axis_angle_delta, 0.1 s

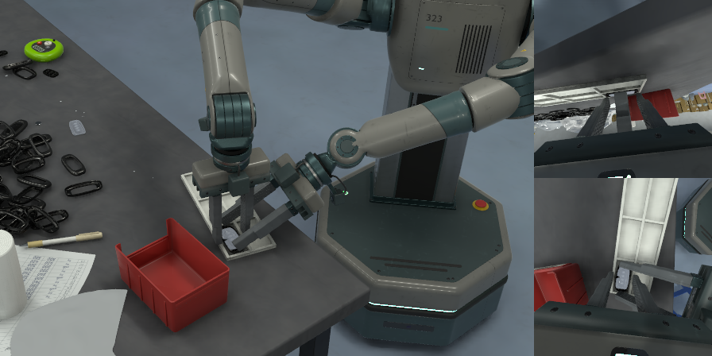R 695 -434 25, 0 0 -100, -50 87 0, 44. L 694 -431 29, 43 -75 -50, 87 50 0, 62. Camera 1762 -278 1010, -78 -7 -62, -11 99 3

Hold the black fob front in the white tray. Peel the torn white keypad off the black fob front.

right position: 0.0 0.0 -0.5
left position: 0.0 0.0 -0.5; rotation: 0.21 -0.43 0.88 0.1
